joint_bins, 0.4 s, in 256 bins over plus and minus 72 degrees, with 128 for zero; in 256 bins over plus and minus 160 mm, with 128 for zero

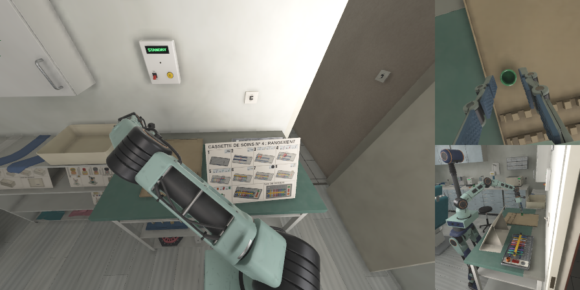R joints -60 62 -34 60 23 54 33, 564 451 80, 25 -1 -97, 0 -100 1, 41. Torso joints 421. Base. Camera 2 132 682, 72 -3 -69, -4 -100 0

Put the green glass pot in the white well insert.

128 131 130 129 129 123 128 77 128 128 128 128
